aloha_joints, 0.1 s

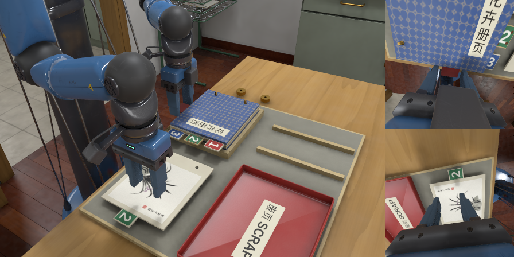R joints 9 -2 111 0 -110 -100, 412 -269 91, 0 0 -100, -100 -1 0, 45. L joints -43 -12 115 0 -103 43, 284 28 56, 0 0 -100, 1 -100 0, 52. Torso joints 743. Base. Camera 747 -600 558, -45 66 -60, 84 54 -4
[-0.747, -0.215, 2.009, -0.002, -1.793, 0.757, 0.56, 0.160, -0.033, 1.942, 0.001, -1.912, -1.739, 0.47, 0.743, 0.000, 0.000, 0.000]

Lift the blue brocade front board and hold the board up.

[-0.750, -0.218, 1.996, -0.002, -1.777, 0.760, 0.56, 0.160, -0.033, 1.942, 0.001, -1.912, -1.739, 0.47, 0.743, 0.000, 0.000, 0.000]
